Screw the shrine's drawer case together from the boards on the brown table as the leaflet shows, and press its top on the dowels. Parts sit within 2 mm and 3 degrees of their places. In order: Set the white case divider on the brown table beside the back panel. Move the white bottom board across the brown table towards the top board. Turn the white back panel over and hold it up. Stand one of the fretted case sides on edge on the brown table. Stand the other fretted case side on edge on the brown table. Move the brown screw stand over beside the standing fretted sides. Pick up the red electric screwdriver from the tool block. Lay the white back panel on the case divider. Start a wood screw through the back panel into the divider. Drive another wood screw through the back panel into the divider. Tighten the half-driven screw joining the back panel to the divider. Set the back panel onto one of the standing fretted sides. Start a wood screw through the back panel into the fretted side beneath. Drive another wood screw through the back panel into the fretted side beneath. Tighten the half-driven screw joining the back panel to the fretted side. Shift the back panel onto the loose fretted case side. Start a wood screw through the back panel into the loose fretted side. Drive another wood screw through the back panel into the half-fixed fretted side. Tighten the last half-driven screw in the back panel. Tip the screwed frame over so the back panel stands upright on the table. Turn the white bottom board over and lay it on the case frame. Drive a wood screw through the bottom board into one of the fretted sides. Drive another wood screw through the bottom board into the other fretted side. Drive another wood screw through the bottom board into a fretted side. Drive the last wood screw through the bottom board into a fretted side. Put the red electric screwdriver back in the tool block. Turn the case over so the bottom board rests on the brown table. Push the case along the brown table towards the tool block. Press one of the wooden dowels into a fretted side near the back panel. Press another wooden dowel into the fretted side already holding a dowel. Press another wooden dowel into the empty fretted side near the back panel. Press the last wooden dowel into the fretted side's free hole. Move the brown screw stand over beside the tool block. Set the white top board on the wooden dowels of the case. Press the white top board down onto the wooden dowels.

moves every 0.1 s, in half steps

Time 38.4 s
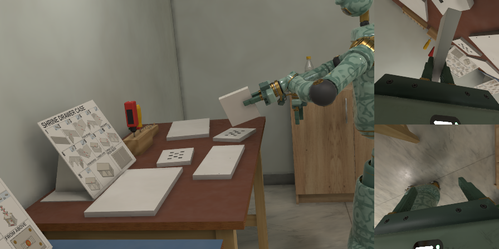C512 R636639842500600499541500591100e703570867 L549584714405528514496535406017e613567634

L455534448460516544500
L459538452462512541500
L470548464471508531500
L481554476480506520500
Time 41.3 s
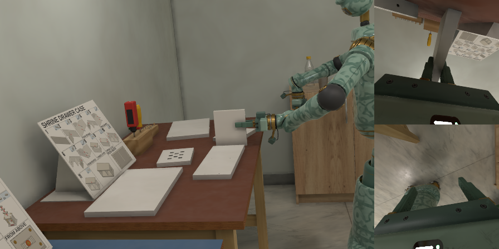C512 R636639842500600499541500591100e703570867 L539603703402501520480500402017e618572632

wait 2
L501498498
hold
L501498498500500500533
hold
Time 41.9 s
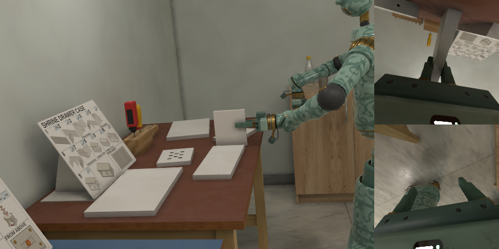C512 R636639842500600499541500591100e703570868 L539603703402501520480501402034e618572631

hold
L502500501
L503500500
L508498499
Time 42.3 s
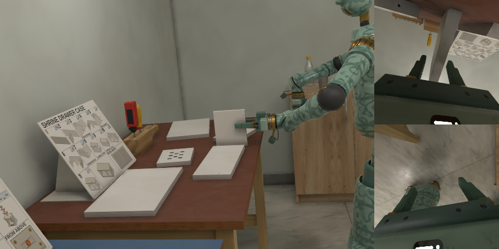C512 R636639842500600499541500591100e703570868 L539603703402501520480501402050e618572631

L522498495
L545500491
L559492490
L559476492500500494500
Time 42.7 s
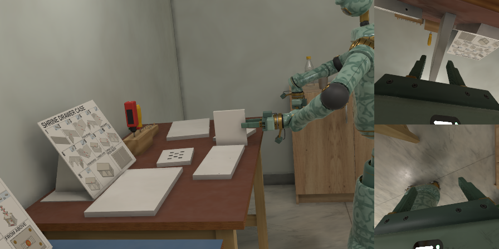C512 R636639842500600499541500591100e703570868 L547603702402501520480501402050e621570628

L541452501498498487500
L514424514496498480500
L493402523495498475500
L487392528496498471500
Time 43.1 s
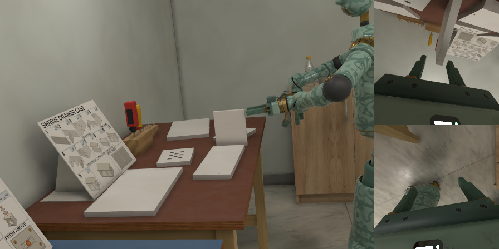C512 R636639842500600499541500591100e703570868 L551588704403514519481501402050e621562625

L484394531496498471540
L479406540496498471540e451482540
L469430552495498469540
L456460573495498469517
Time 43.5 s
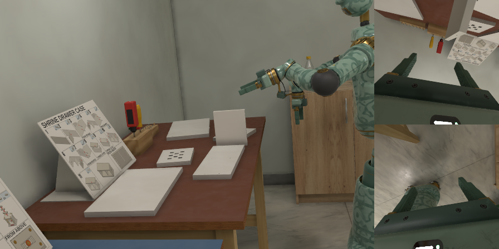C512 R636639842500600500541500591100e703570867 L546569713408535516483502401092e611558633

L446484591495498469500
L441498600496498471500
L440506601496496471500
L441512600496496471500
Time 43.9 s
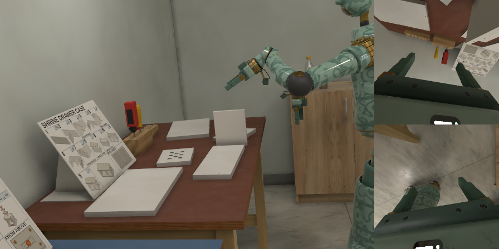C512 R636639842500600500541500591100e703570867 L534567733418556513485502401100e596561659

L449528591496496471500
L459554573496496471500
L469584552496498471500
L479608537496498471500
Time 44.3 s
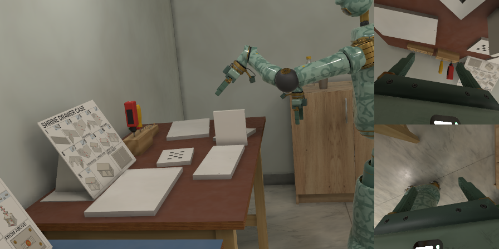C512 R636639842500600500541500591100e703570867 L526575748431571510487501401100e591560681

L485622527495496472500
L488622524496496473500
L489606519497496476500
L491576513497496485500
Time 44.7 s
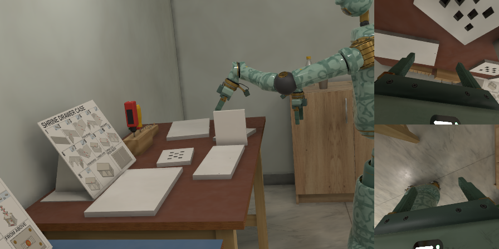C512 R636639842500600500541500591100e703570868 L523601756449586506489500401100e593564694

L496546505498498490500
L500522500
hold
hold
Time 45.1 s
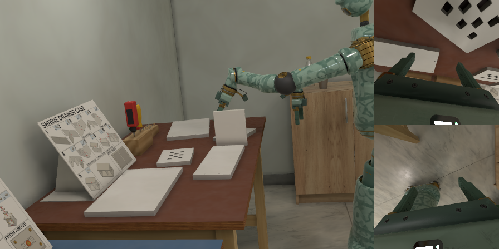C512 R636639842500600499541500591100e703570868 L522607757452588504490500400100e593565697

hold
hold
L500500497
L500500497
L500500497
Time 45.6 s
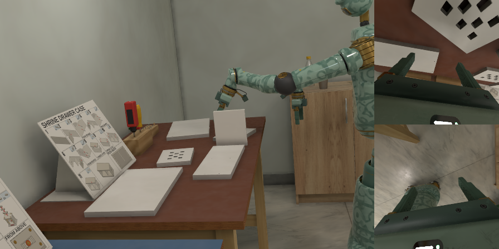C512 R636639842500600499541500591100e703570868 L522608756452588504490500400100e593565697

hold
L501500498
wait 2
B501499500
B503498500
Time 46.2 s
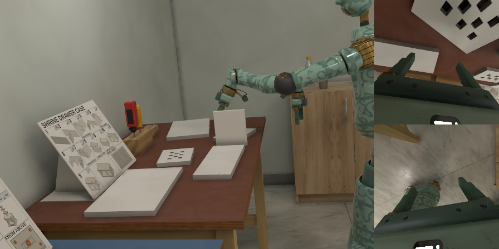C512 R636639842500600500541500591100e703570868 L522608756452588504490500400100e593565697

B505497501
B507495501
B510493501
B512492502
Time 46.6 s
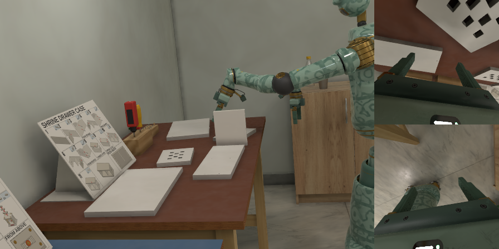C512 R634639845500600500540500592100e700570871 L520608759452588504491500400100e592565700

B514490502
B516489502
B517488502
B519487502
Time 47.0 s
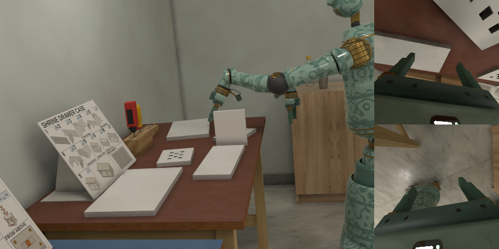C512 R629639852500600499540500592100e695570877 L515608765452588504491500400100e588565706

B520486503
B521485503
B522484503
B524484503
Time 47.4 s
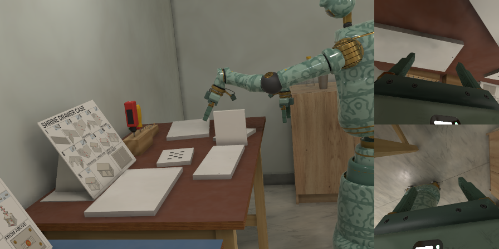C512 R622639861500600499539500592100e689570887 L509608773452588504492500400100e582565714

B524484503
B524484503
L501498498 B523483503
B523483503
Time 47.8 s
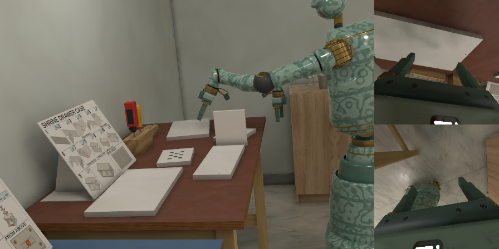C512 R614639870500600499538500592100e681570897 L502608782452588503493500400100e576565724

B523484503
B523485503
B522485502
B520486502
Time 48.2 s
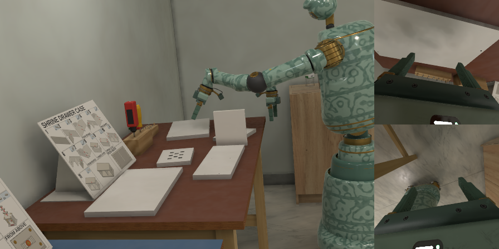C512 R607639879500600499537500593100e673570907 L496608790452588503494500400100e570565732

B519487502
B518488503
B516489502
B514490502
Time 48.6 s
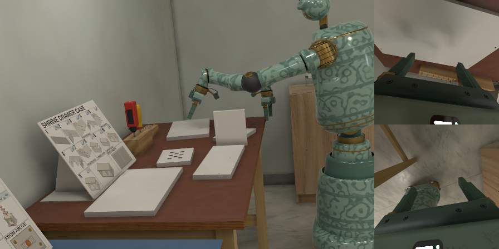C512 R602639886500600499537500593100e667570914 L491608796452588502494500400100e565565739

B512491502
B510493501
B508495501
B505496501
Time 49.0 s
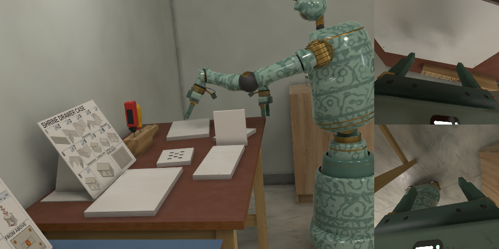C512 R598639890500600499536500593100e664570919 L488608799452588502495500400100e563565743

B503498500
hold
hold
hold
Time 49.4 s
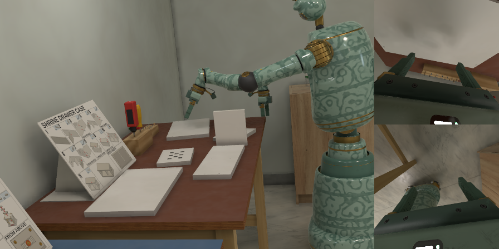C512 R598639890500600499536500593100e663570919 L488608800452588502495500400100e562565744

hold
L502512504
L502528507500498500500
L502542510
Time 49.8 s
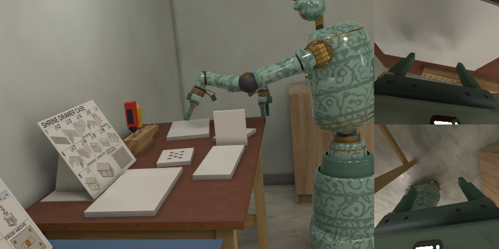C512 R598639890500600499536500593100e663570919 L488612801452588502496500400100e562566745

L501544508
L502536504
L503526500
L501512498
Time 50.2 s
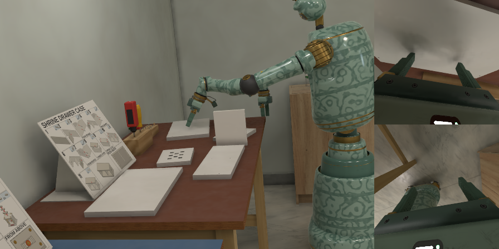C512 R598639890500600499536500593100e663570919 L488619802452588502496499400100e564569747

hold
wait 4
L502498501
hold
hold
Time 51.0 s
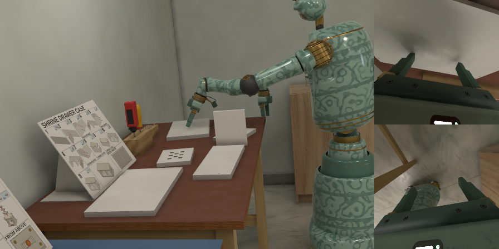C512 R598639890500600499536500593100e663570919 L488619802452588502496500400100e564569747

L500498500
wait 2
L501504498
L501510498
L500514500
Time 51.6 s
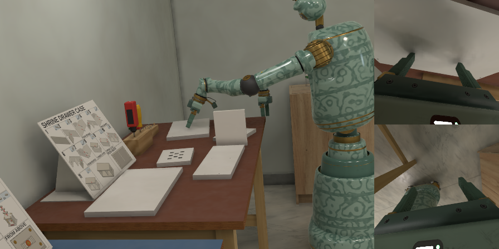C512 R598639890500600499536500593100e663570919 L488621802452588502496500400100e564569747

L502514501
L503512500
L504516501
L512520508
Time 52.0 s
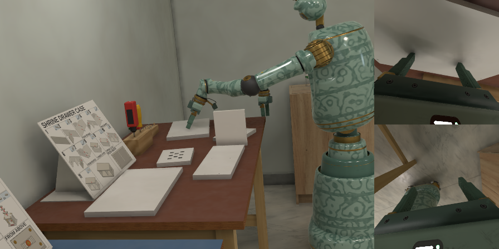C512 R598639890500600500536500593100e663570919 L488621802451587502496500400100e564570748

L521522515500502497500
L533522523498504496500
L541524529498506496500
L544524532498508496500
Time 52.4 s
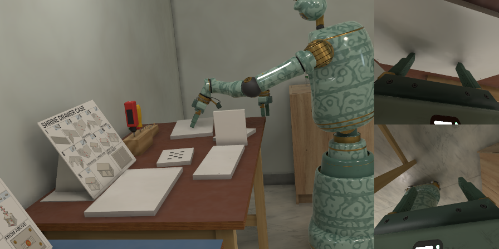C512 R599639890500600499536500593100e663570919 L494621807450587503494500400099e565572747

L544524532498508496500
L542524533498508496500
L542524533498508496500
L544524532498508496500
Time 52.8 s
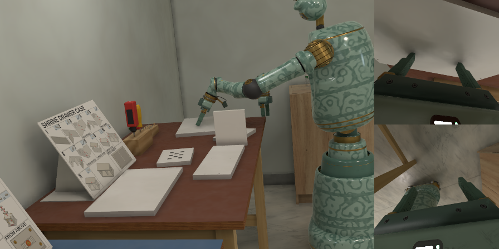C512 R599639890500600500536500593100e663570919 L502621813450586505490500400099e566574748

L544522532500508494500
L544522532498508493500
L542522533500508494500
L542524533498510496500
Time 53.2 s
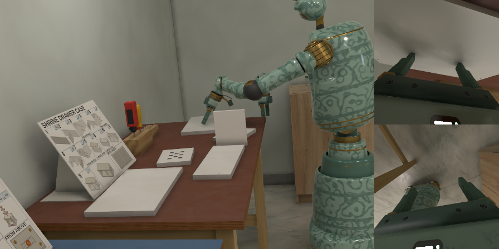C512 R599639890500600500536500593100e663570919 L510621820451587507486500401099e567576750

L545522533
L545522533498508496500
L545524530498508496500
L547524522
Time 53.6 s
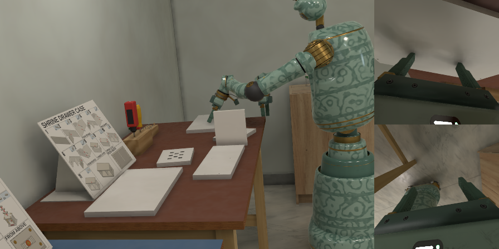C512 R599639890500600500536500593100e663570919 L518621826450586509482500402099e569578752

L548524512498506493500
L550524503
L552522494
L555524491
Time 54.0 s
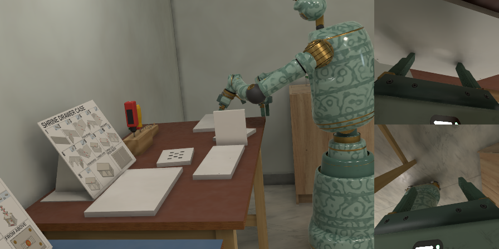C512 R599639890500600499536500593100e663570919 L527621826451587510480500402100e570580751

L553524490
L553522490
L552522489
L553522490
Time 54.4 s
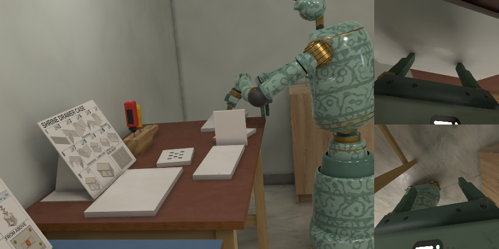C512 R598639890500600499536500593100e663570919 L536621825451587510480500402100e571584748

L553522490
L553522490
L553522490
L554522488
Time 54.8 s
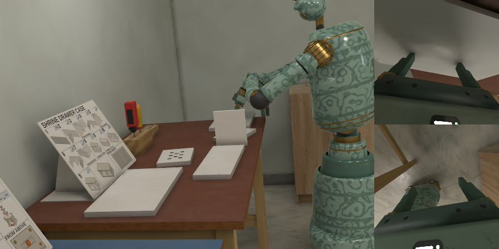C512 R598639890500600499536500593100e663570919 L546621823451587510481500402100e573587746

L554522488
L553522490
L553522490
L553522490
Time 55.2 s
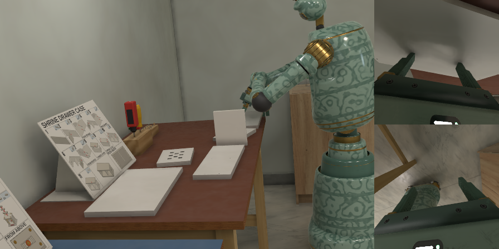C512 R598639890500600499536500593100e663570919 L557621821451587510481500402100e575589745

L556520490
L556520490
L555520491
L553520490
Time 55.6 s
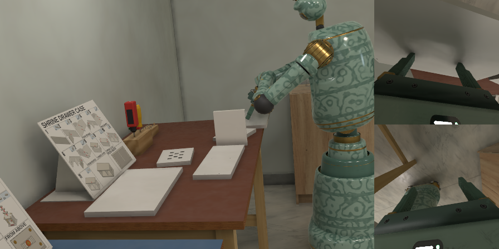C512 R598639890500600499536500593100e663570919 L567621819451587510481500402100e577592746

L556520490
L554520488500502494500
L550518490
L541518492
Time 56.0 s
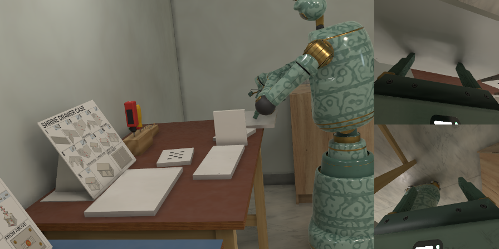C512 R598639890500600499536500593100e663570919 L576621818451586510480500402100e578594747

L529518493
L520518496
hold
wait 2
L513516498
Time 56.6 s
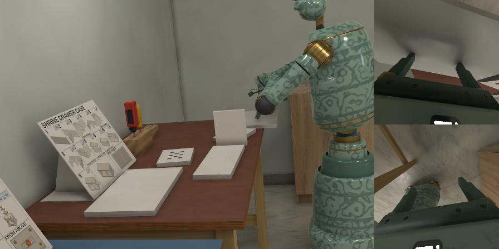C512 R598639890500600499536500593100e663570919 L578621817451586510480500402100e578594747

L515516497
L517516496
L517516496
hold
